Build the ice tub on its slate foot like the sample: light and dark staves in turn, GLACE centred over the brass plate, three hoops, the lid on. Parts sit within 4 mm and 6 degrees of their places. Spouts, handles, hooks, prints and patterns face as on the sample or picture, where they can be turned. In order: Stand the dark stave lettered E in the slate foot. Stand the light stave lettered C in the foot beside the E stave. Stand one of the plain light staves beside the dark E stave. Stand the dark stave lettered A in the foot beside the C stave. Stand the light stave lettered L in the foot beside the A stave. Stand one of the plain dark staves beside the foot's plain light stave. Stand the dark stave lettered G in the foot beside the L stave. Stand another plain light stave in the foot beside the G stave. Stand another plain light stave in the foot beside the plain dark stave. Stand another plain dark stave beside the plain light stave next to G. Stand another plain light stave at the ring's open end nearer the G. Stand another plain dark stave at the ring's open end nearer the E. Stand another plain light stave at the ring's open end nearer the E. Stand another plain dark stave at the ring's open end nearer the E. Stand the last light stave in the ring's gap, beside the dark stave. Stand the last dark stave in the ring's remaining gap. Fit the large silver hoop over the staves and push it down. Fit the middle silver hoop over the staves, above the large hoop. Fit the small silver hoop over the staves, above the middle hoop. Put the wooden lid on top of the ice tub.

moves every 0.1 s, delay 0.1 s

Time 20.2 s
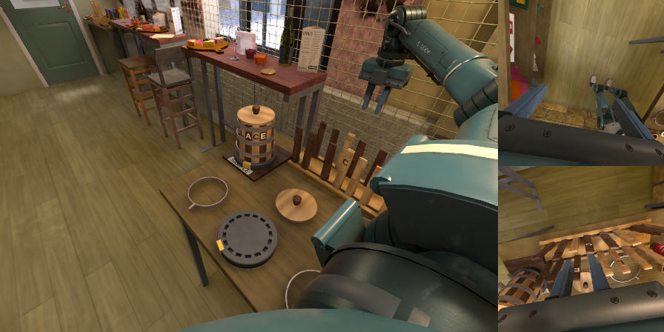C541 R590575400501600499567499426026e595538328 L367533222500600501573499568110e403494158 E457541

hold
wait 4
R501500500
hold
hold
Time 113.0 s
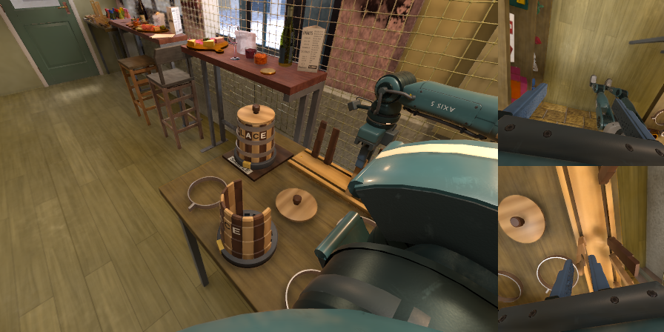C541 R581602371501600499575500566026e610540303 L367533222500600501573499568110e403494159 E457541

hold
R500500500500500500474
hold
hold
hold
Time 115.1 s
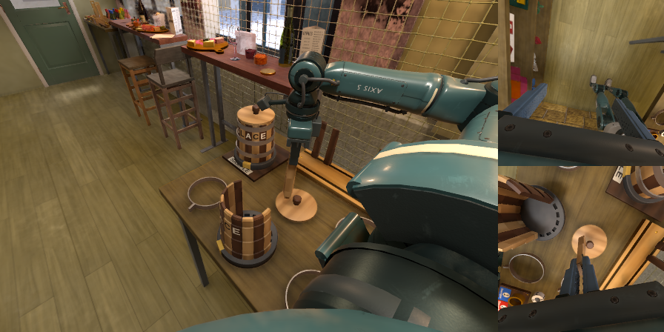C541 R526590358502600499514500599007e595538327 L367533222500600501573499568110e403494159 E457541

R447508484500486501500
R456510485500492501500e467498523 Le500501500
R469510488
R478507491
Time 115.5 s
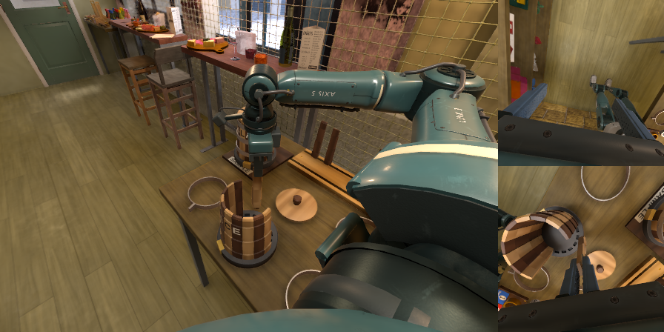C541 R505593351502600500497500600007e580538340 L367533222500600501573499568110e403494158 E457541

R487505494
hold
R499501499
R500500500
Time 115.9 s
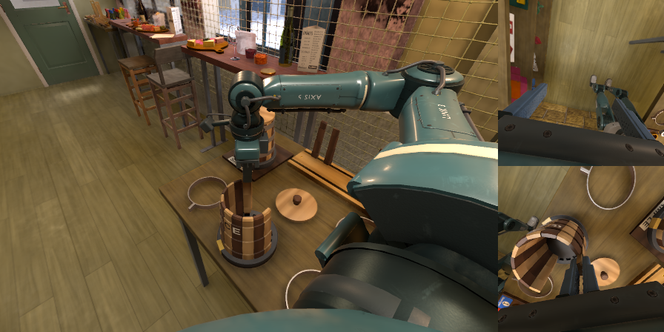C541 R500595349501600500497500600007e574537343 L367533222500600501573499568110e403494159 E457541

hold
R500501500
R500503500
R499505499
R499506500
R500506500
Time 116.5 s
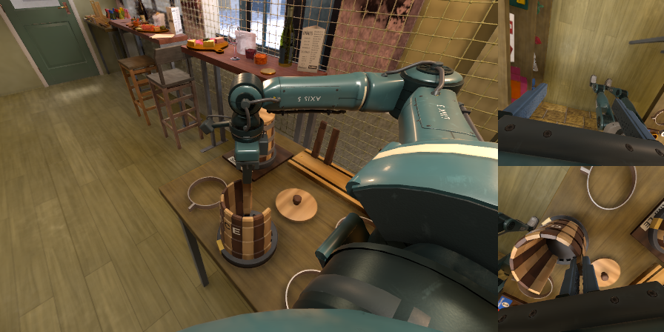C541 R500596349501600500497500600007e574538343 L367533222500600501573499568110e403494159 E457541

R501507500
R500506500
hold
hold
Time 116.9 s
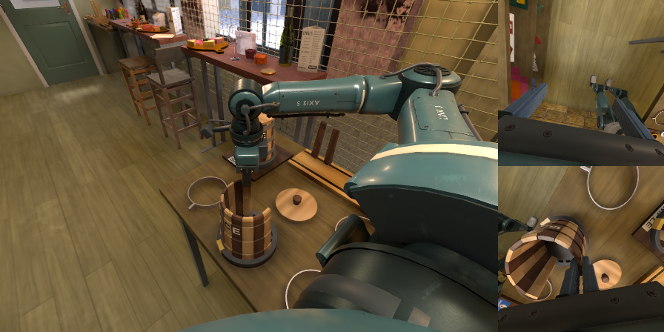C541 R500599349501600500497500600007e573538343 L367533222500600501573499568110e403494159 E457541

R500502500
hold
R500505500
R500509500
R500510500
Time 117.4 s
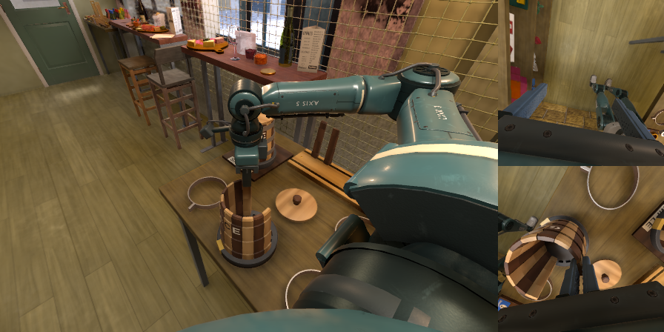C541 R500599349501600500497500600007e573538343 L367533222500600501573499568110e403494159 E457541

hold
R500503500499500500519
R500501500
R500498500
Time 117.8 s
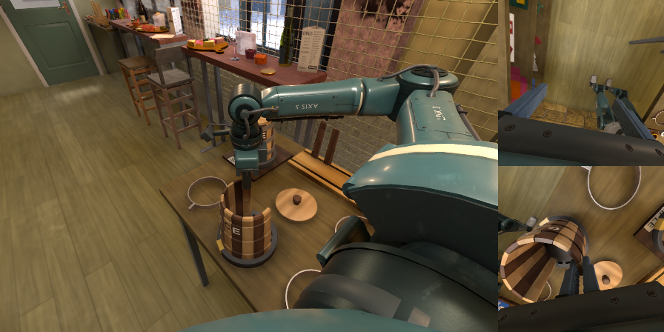C541 R500601349502600499497501600012e573539343 L367533222500600501573499568110e403494159 E457541

R500497500
hold
hold
hold
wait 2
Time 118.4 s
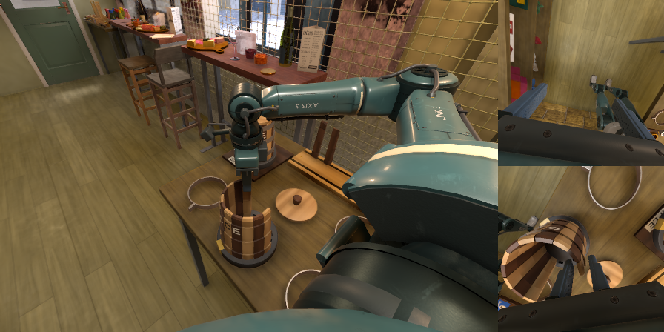C541 R500601349501600499497501600026e573539343 L367533222500600501573499568110e403494159 E457541

R500489500
R503477501500501500500
R517469505500503500500
R534469510500507500500
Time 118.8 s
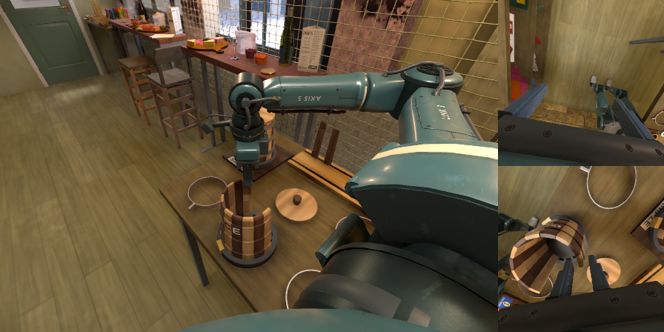C541 R501594349501600499498501600026e574538343 L367533222500600501573499568110e403494159 E457541

R549477515500511500500
R556489518500514500500
R558497519500517500500
R558500518500519500500
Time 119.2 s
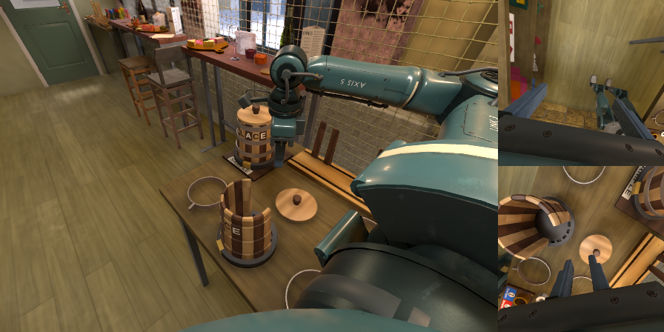C541 R522586356501600499516501599026e589537332 L367533222500600501573499568110e403494159 E457541

R558501518500520499500e529505466
R558501518500520499500e523506469
R558501519500521500500e519505471
R558501519501521500500e515505475
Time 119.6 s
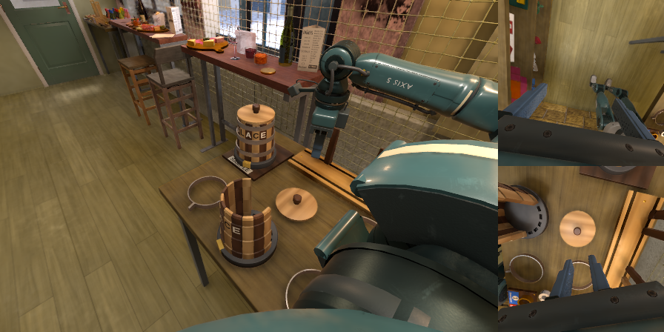C541 R547586364500600499544501590026e602539318 L367532222500600501573499568110e403494159 E457541

R559501519501521499500
R558501518500520499500
R558502518500519500500
R558503519500517500500e504502491
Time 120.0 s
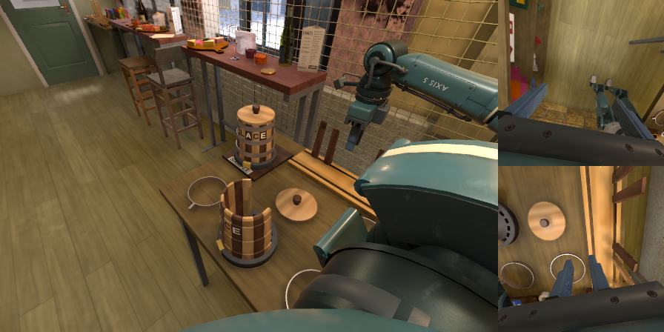C541 R572587372500600499569501572026e608540308 L367533222500600501573499568110e403494159 E457541

R558508519500515499500e502502495
R552515517500512499500e500501499
R538523513501508499500e499502502
R523528509
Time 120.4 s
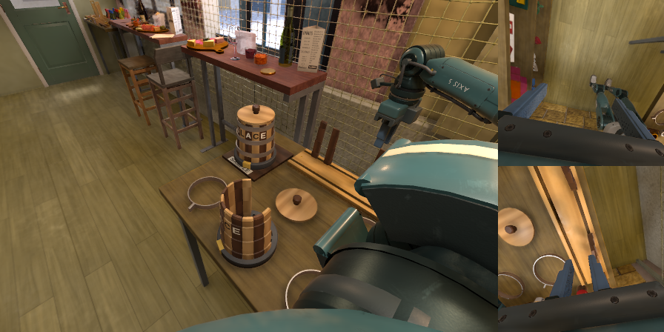C541 R596591379500600499583501556026e609541306 L367533222500600501573499568110e403494159 E457541

R509527504
R502522501500499500500
R500512501
hold
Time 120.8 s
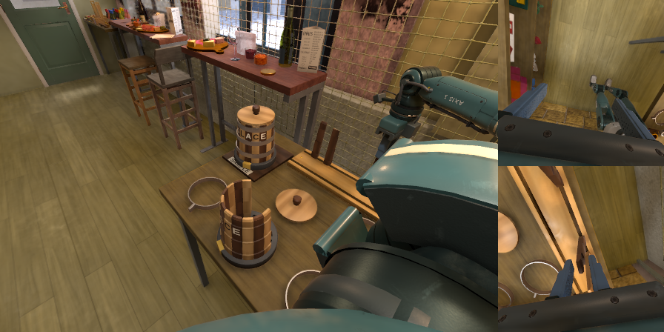C541 R600602380500600499583500555026e609542307 L367533222500600501573499568110e403494158 E457541

R499500500
hold
hold
R499500500
R499500500500500500474
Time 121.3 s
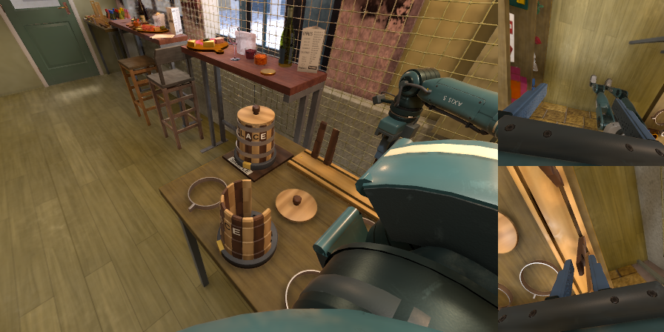C541 R600603380500600499583500555026e609542307 L367533222500600501573499568110e403494158 E457541

R499500500
hold
hold
hold
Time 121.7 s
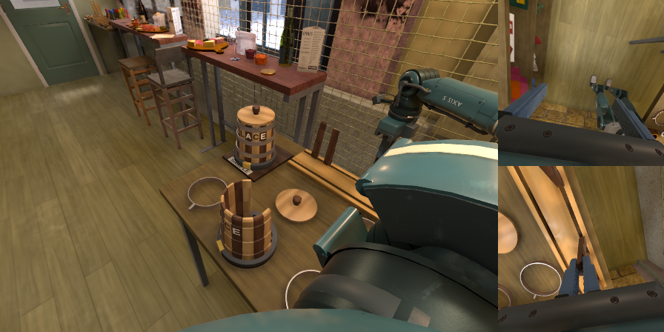C541 R599603380500600499583500555008e609542307 L367533222500600501573499568110e403494158 E457541

hold
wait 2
R500490500
R498479499500501500500
R490469493500502500500
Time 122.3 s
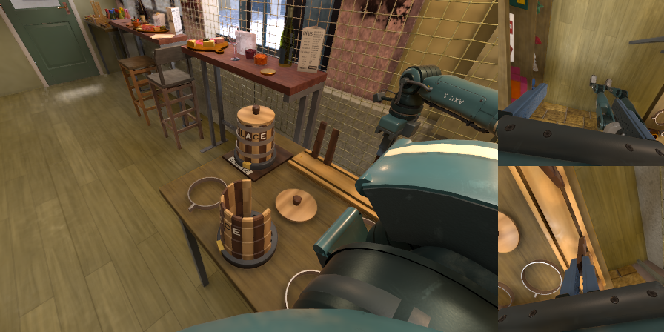C541 R599600380500600499583500555007e609542307 L367533222500600501573499568110e403494158 E457541

R479466486500504500500e504501491
R464476477500509500500e505504488
R453490471500515500500e504504490
R446498468500519500500e503502492
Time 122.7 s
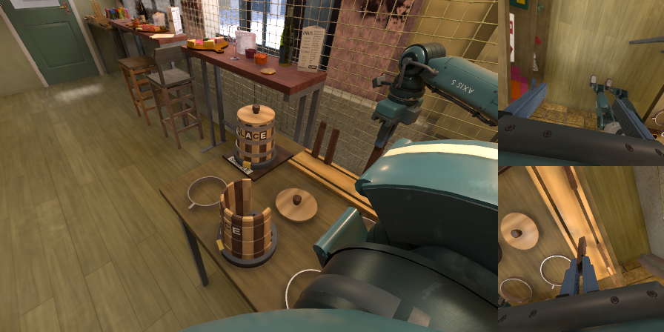C541 R588588373501600500588499547007e610541303 L367533222500600501573499568110e403494159 E457541

R445502466499521500500e501501497
R445503466499522501500e499501502
R445503466500523501500e498501505
R446502467500524501500e495498512
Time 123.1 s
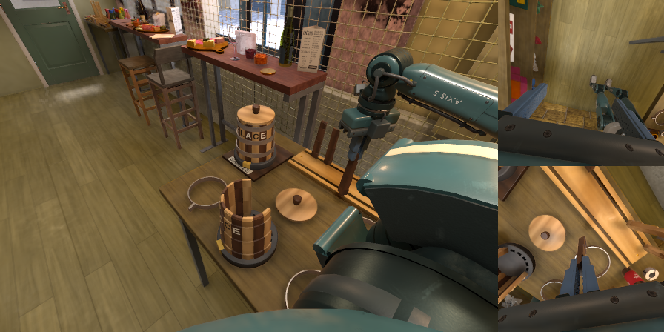C541 R565588359501600500598499518007e611542302 L367533222500600501573499568110e403494159 E457541

R445502467499524501500e492498519
R445503466499522501500
R445503466500521501500
R445505467499520501500
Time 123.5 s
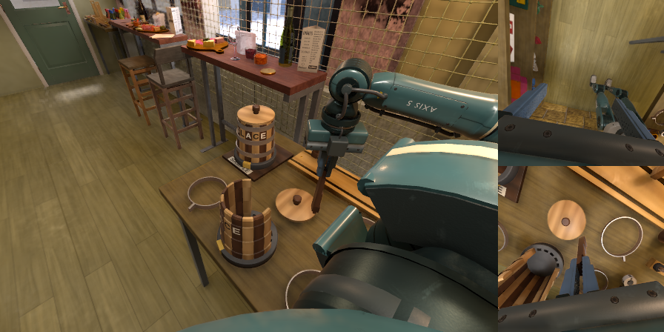C541 R541589345501600500599499484007e608541309 L367533222500600501573499568110e403494159 E457541

R446507469499517501500
R453509475499510501500
R461511480
R471510486
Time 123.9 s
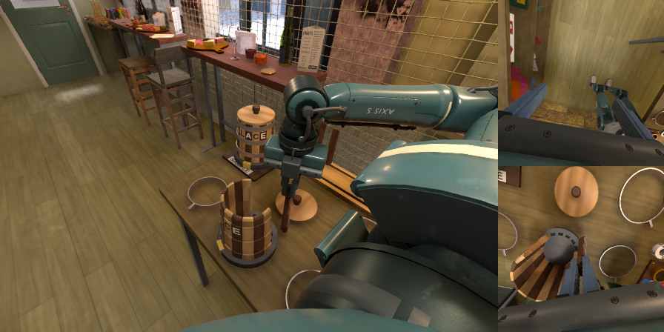C541 R521592333501600499594499465007e597538325 L367533222500600501573499568110e403494159 E457541

R480507491500501500500
R490504496
hold
R500500500
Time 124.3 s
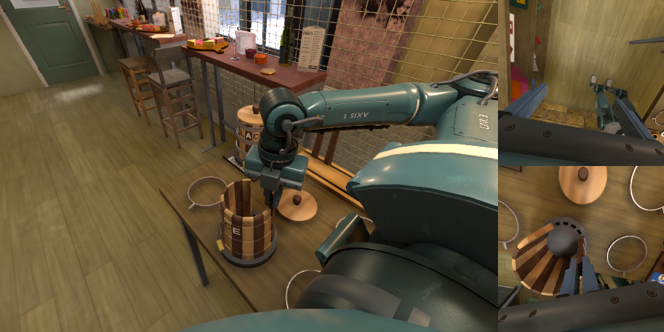C541 R514595329501600499593499464007e588538334 L367533222500600501573499568110e403494159 E457541

hold
hold
R500502500
R500504500
R500505500
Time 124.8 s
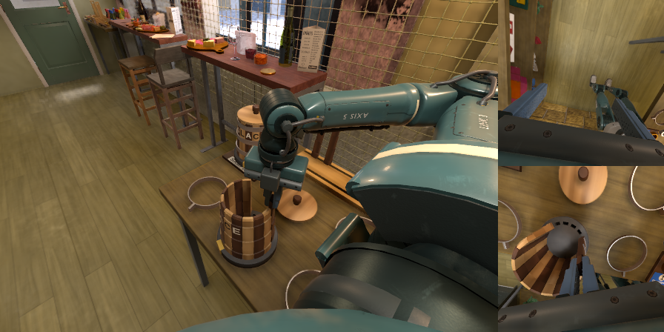C541 R514596329501600499593499464007e588538334 L367533222500600501573499568110e403494159 E457541

R500506500
R500507500
R500507500
hold
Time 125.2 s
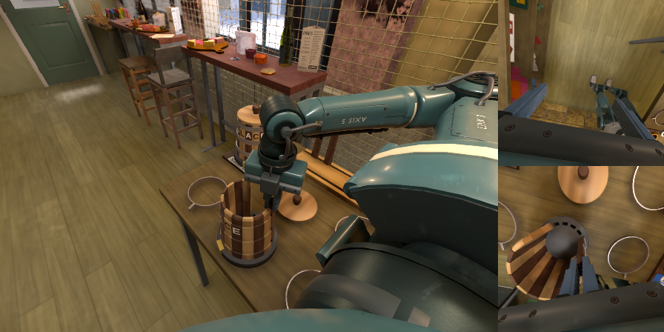C541 R514598329501600499593499464007e588539334 L367533222500600501573499568110e403494159 E457541

hold
hold
R500506500
R500510500
R500509500
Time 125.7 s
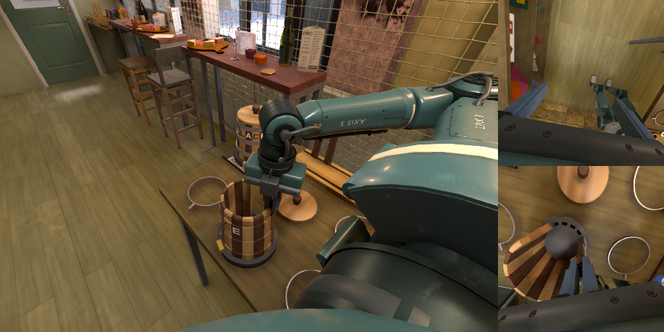C541 R514600329501600499593499464007e587539334 L367533222500600501573499568110e403494159 E457541

R500504500500500501519
R500502500
R500499501
R500497500
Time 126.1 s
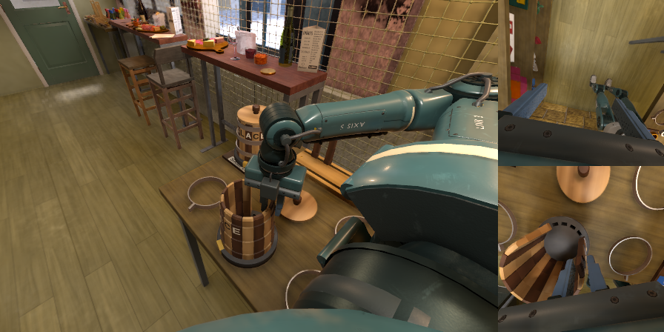C541 R514601329501600499593499464026e588539334 L367533222500600501573499568110e403494158 E457541

hold
hold
hold
R500488500
R503476500
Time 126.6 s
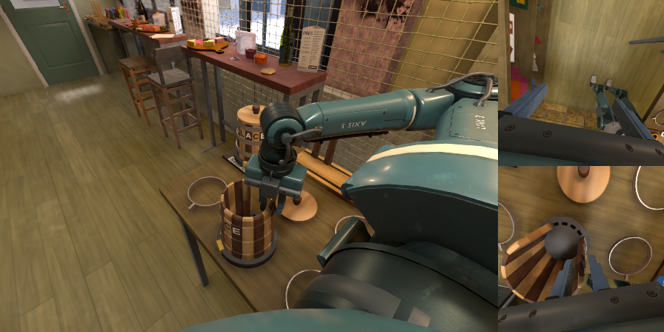C541 R514600329500600499593499464026e588539334 L367533222500600501573499568110e403494159 E457541

R517469503500505499500
R535469507500512499500
R550478509500520500500e542508453 Le500500500
R558489510500525500500
